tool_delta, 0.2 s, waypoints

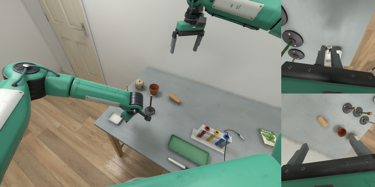R 214 262 549, 0 100 0, -99 0 -17, 110. L -70 595 364, -22 96 20, -65 0 -76, 15. Camera 1474, 0 73 69, 100 0 0

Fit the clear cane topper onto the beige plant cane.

R500499500500500500500 L476486479499518494485
